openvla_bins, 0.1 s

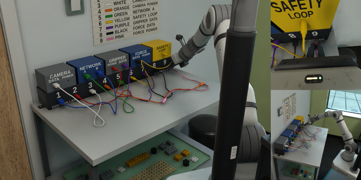R 178 -119 1539, -45 39 80, 78 -27 57, 10. Camera 574, -2 -91 -42

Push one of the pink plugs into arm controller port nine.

127 127 129 128 128 127 0
